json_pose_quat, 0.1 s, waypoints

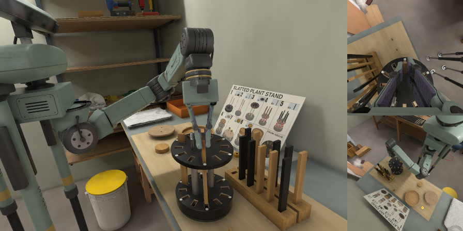R 571 -286 1055, -10 -29 -95, -95 31 1, 8. Base. Camera 398 -700 1272, 23 92 -31, 96 -27 -9
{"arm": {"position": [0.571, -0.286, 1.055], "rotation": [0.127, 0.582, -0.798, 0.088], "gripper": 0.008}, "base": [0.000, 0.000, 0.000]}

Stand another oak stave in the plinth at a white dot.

{"arm": {"position": [0.571, -0.286, 1.035], "rotation": [0.128, 0.584, -0.796, 0.092], "gripper": 0.000}}
